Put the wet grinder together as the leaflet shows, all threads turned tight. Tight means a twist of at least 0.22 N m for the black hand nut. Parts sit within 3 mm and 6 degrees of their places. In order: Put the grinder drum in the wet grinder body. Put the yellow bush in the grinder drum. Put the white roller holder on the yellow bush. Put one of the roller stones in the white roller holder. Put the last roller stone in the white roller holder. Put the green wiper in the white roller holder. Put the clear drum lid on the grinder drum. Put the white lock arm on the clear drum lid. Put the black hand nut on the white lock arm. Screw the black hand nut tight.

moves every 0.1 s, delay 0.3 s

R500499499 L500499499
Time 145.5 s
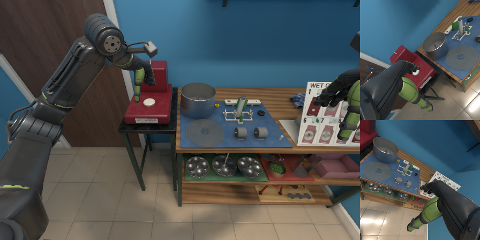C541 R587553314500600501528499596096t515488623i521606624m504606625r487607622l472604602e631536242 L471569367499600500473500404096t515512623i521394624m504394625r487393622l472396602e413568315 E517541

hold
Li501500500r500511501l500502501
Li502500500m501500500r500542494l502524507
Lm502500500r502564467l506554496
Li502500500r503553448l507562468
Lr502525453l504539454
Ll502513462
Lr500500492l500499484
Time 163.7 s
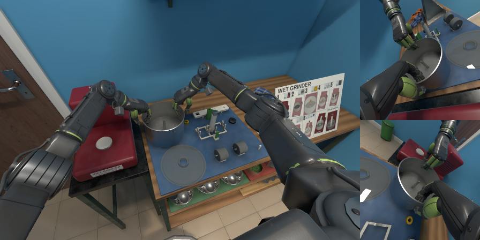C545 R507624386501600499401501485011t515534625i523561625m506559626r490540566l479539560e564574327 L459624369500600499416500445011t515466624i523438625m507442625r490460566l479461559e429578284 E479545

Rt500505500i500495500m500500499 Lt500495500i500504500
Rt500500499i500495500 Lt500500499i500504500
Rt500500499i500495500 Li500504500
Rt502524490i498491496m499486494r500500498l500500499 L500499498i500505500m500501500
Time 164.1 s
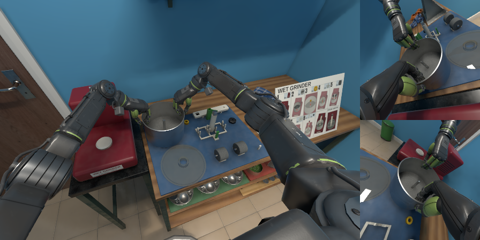C545 R507624386501600499401501485003t515537625i524555625m506556627r490540566l479539560e564574327 L459624369500600499416500445004t515462625i523443625m506443626r490460566l479461559e429578284 E479545

Rt506543476i495482490m498476488r500500497l500500497 Lt500499500i500501500
Rt510554459i493475483m498470481l501500497 Lt502481494i498507497m500508496r500500498l500500499
Rr500500497 Lt504467484i497514492m499515491r500500497l500500497
Ri493476485m497471480r500500497l501501498 Lt506460476i496518489m499520488
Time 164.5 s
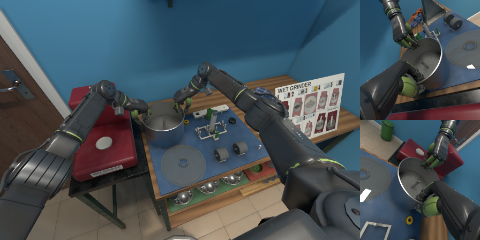C545 R507624386501600499401501485000t515540624i524551625m506555625r490540565l478539559e564574327 L459624369500600499416500445003t515463624i524447626m506443626r490460566l479461559e429579284 E479545

Rl501500498 Li495518490r500500497
R499496498i494476485r500500497l500500498 L500496498t507460475i494519490m499521488r500500497l501499497
R499494499t511551460l500500498 L500493499t509456470i494522488m499523486
R498487498 L500487498t510453464i494525485m499526483r500500497
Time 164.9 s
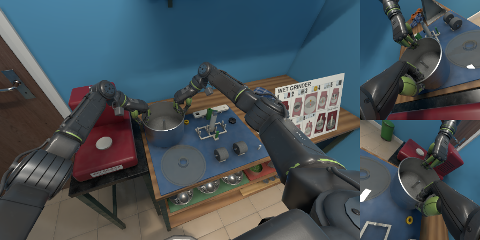C545 R507624386501600499401501485000t514541624i523551624m506555625r490540561l479540556e565574327 L459624369500600499416499445000t514459623i523448624m505444624r490460563l479461557e429579284 E479545

R498479498r500501497l500501498 L499479498t511451462i494526484m498527482r500499497l500500498
R496470495 L497470496l500500498
R492465493 L494462493r500499498l500500498
R488460491m497471479r500501499l500501498 L489460491r500499498l500499498
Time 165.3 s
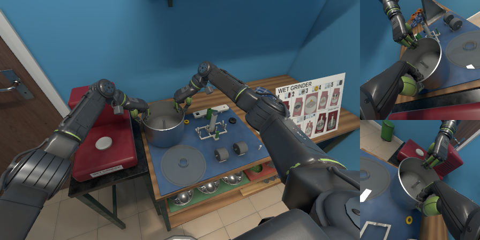C546 R507621385501600499401501485000t514541624i523551624m506555625r490540559l479540553e565573326 L459621368500600499416499445000t514458623i523448624m506444625r490460560l479460554e428578283 E479545

R483460489 L484461490e486484498
R478465488 L479466489e484484498
R474472486r500501499e487488504 L474472487r499499499l500499499
R470481483e487491503 L470481484
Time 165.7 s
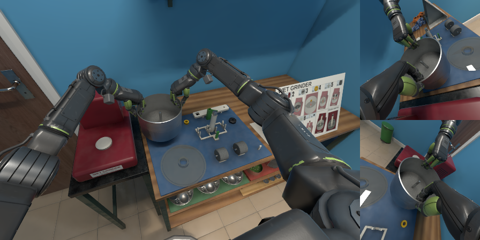C546 R502607383501600499401501485000t514541624i523551624m506555625r490541557l478541551e566568328 L454606366500600500416500445000t514458623i523448624m506444625r490459557l478459551e422573282 E479545

R466488481 L466488482
R463493480 L464493481
R462494480500501500500 L463495481
R462495480 L462496481
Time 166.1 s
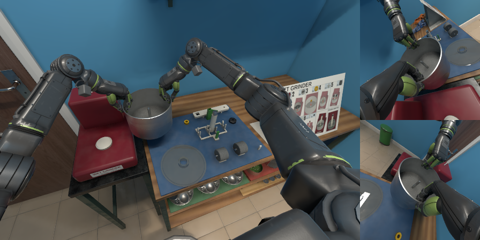C546 R490600377501600499401501485000t514541624i523551624m506555625r490542556l478542551e561565329 L442599360500600500416500445000t514458623i523449624m506444625r490458556l478458551e412572278 E479545

R463496480 L463497481
R463496479i495477486m497470479r499501500 L463496481500500501500
R463495480e475497498 L463496481
R463495480e471494499 L463496481
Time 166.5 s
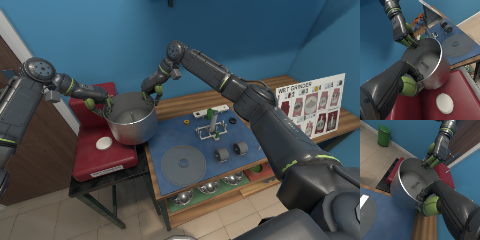C545 R473600369501600499401501486000t514541624i523551624m506555625r490542556l478542551e553566329 L425599352500600500416500445000t514459623i523449624m506444625r490458556l478458551e403574270 E479545

R464495481e470496497 L463496481500500500500
R466495481e471498495 L466496482
R470496483e474496495 L470495485
R478496487e480496495 L478495488t512451461i494525485r500499500
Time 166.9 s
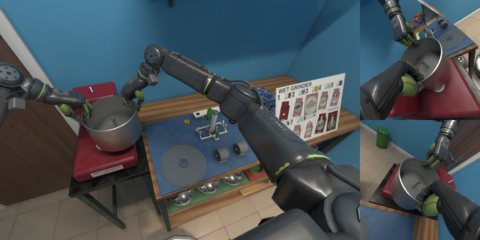C545 R457599361501600499401501486000t514541624i523551624m506555625r490543556l478542551e542565329 L409599344500600500416500446000t514458623i523449624m506444625r490458556l478458551e396574264 E479545

R487495491e484498496 L487496492
R494494495e490497497 L495495495
Re494499498 L500495497
Rm497470478
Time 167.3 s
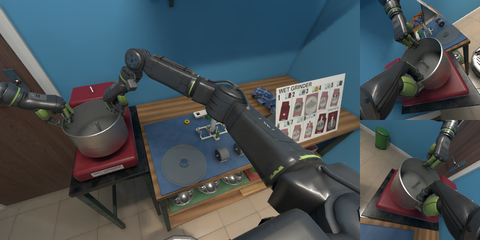C545 R446600356501600499401501486000t514541624i523551624m506555625r490543556l478542551e534564327 L398599339500600500416500446000t514458623i523449624m506444625r490458556l478458551e393573260 E479545

hold
hold
hold
hold
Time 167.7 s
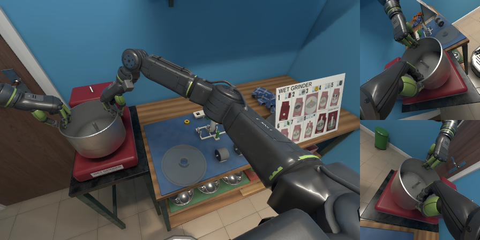C545 R445599356501600499401501486000t514541624i523551624m506554625r490543556l478542551e533564327 L397599339500600499416500446000t514458623i523449624m506444625r490457556l478458551e392573260 E479545

R503495498 L504496498
hold
R503495498t512551460i495478487m497470477
hold
hold
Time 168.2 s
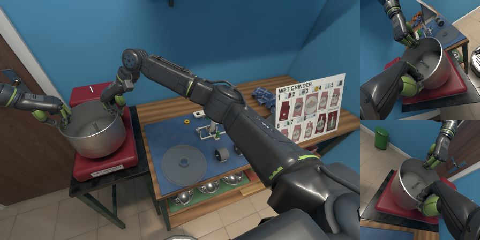C545 R446599355501600499401501486000t514541624i523551624m506554625r490543556l478542551e534564327 L398599339500600499416500446000t514458623i523449624m506444625r490457556l478458551e392573259 E479545

R501496499 L502496499
R501497499
R501498499 L501498500
R500500499 L500499500
R500501500501501501500 L500500500500500501500
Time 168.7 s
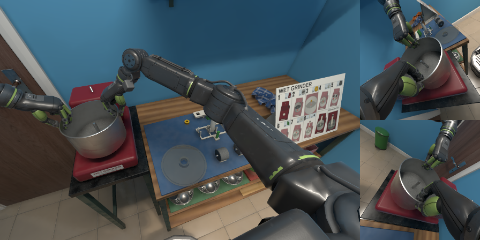C545 R446599356501600499401501486000t515541624i523551624m506554625r490543556l478542551e533564327 L398599339500600499416500446000t514458623i523449624m506444625r490457556l478458551e392573260 E479545

R500501500 L500500500
R500501500 L501500500501500501500
R500501499 L501501499501499501500
R501502498i495479488m497469476 L501502499
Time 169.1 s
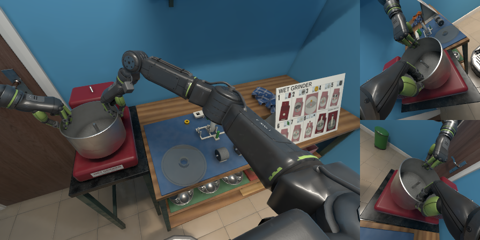C545 R445601356500600500401500487000t515541624i523551624m506555625r490543556l478542551e533565327 L397601339500600499416499446000t514458623i523449624m506444625r490457556l478458551e393573260 E479545

R501502498 L502502499
R502503499 L502503498500500501500
R502503499 L503503498t513451461i494524486m498527481
R502503498 L503503498
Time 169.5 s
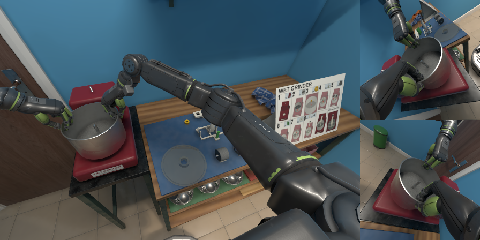C545 R444604356500600500401500487000t515541624i523551624m506554625r490543556l478542551e533567326 L396603340499600500416499446000t514458623i523449624m506444625r490457556l478458551e393574260 E479545

R502502498 L502502498
R501500498 L502500499
R501498499 L502498499
hold
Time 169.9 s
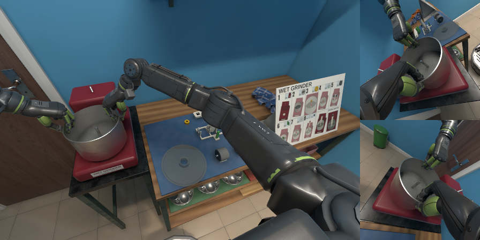C545 R444608356500600500401500487000t515541624i523551624m506554625r490543556l478542551e533569326 L396607340499600500416499446000t514458623i523449624m506444625r490457556l478458551e393576259 E479545

L502498499
hold
hold
R502496499 L502496499
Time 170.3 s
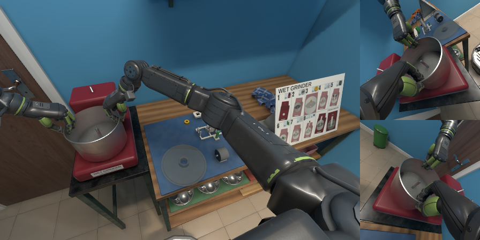C545 R444608357500600500401500487000t515541624i523551624m506554625r490543556l478542551e532569326 L396607340499600500416499446000t514459623i523449624m506444625r490457556l478458551e393576260 E479545

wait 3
R502495498 L502495498
hold
Ri496480489m497468475
hold
